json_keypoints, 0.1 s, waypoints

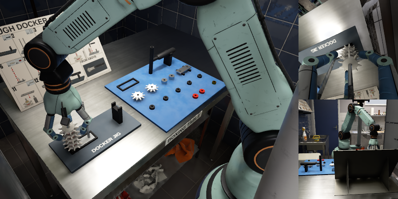R 431 218 104, 0 0 -100, 85 52 0, 58, tips 0 -36 147, 32 19 147, -32 19 147. Base. Camera -13 423 598, 47 -60 -65, -76 -64 4
{"arm": {"points": [431.4, 218.4, 224.1, 398.0, 197.5, 104.2, 464.5, 238.3, 104.0], "thumb": [0.0, -36.5, 146.9], "index": [32.4, 18.7, 146.8], "middle": [-32.3, 18.6, 146.7]}, "base": [0.0, 0.0, 0.000]}

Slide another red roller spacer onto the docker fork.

{"arm": {"points": [431.2, 218.9, 226.1, 397.5, 197.3, 106.2, 465.0, 238.5, 106.0], "thumb": [0.0, -36.2, 146.6], "index": [33.0, 19.1, 146.7], "middle": [-32.8, 19.0, 146.6]}, "base": [-0.4, 0.4, 0.000]}
